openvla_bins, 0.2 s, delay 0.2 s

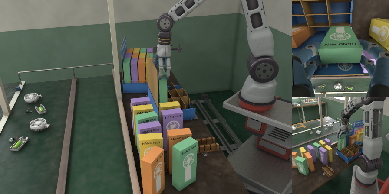R 77 -121 1425, -6 89 45, 17 46 -87, 81, tips 18 -48 146, 18 49 147, -18 49 147, -18 -48 146. Base. Camera 834, -4 -88 -47

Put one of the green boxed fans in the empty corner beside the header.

129 150 139 128 128 128 134 128 128 128 128 128 128 128 128 128 128 128 128 128 128 128
